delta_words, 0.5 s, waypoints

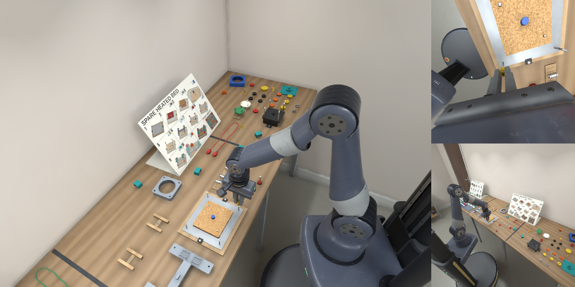R 35 852 566, -1 100 0, -87 -1 49, 10. Base. Camera 1753, -4 70 72, 100 6 0

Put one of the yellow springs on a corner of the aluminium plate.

R right 1 down 21 tipaway 0 close 10
